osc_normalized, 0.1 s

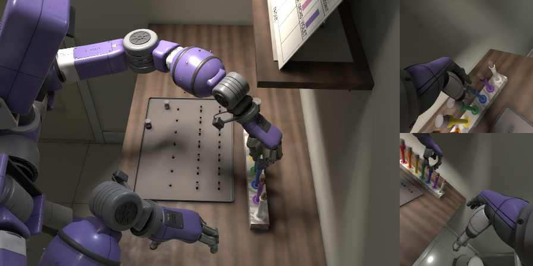R 430 -300 262, 0 0 -100, 100 0 0, 96, tips 15 -12 123, 21 106 124, 4 106 125, -13 107 122. L 664 -51 163, -1 -3 -100, -84 54 -1, 14, tips 15 -31 124, 24 -60 126, 7 -60 125, -10 -43 56. Base. Camera 422 -679 1055, 8 64 -77, 99 -14 -1

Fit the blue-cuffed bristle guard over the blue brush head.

[0.000, 0.000, 0.000, 0.000, 0.000, 0.000, -1.00, 0.000, 0.000, 0.000, 0.000, 0.000, 0.000, 0.000, 0.000, 0.000, 0.000, 0.000, 0.000, 0.000, 0.005, -0.003, 0.000, 0.000, 0.000, 1.00, -0.012, 0.038, 0.012, 0.006, -0.019, 0.006, 0.000, -0.006, 0.006, 0.000, 0.000, 0.000, 0.000, 0.000, 0.000]
